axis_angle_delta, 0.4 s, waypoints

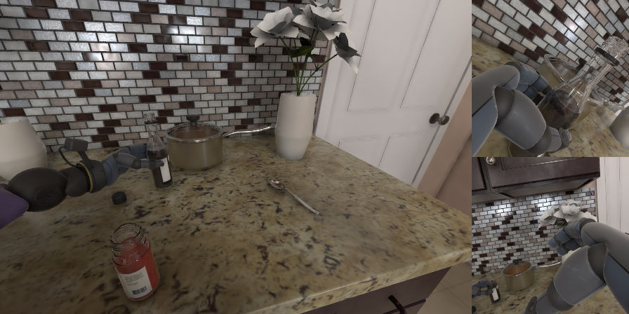R 423 -61 329, -9 85 -52, 88 31 36, 83, tips 17 -11 104, 26 92 107, 7 92 107. L 474 423 77, 78 -59 -21, -61 -80 0, 39, tips 17 -14 105, 26 -68 107, 7 -68 107. Camera 223 48 275, 77 47 -43, 52 -86 0

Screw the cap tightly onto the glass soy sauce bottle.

right position: 0.0 0.0 0.0; rotation: 0.29 -0.95 0.11 0.1
left position: 0.0 -1.3 1.1; rotation: -0.01 0.04 -1.00 2.5; gripper: 2.4; thumb: 0.1 -2.1 -0.5; index: 0.0 1.6 -0.4; middle: 0.0 0.9 -0.2
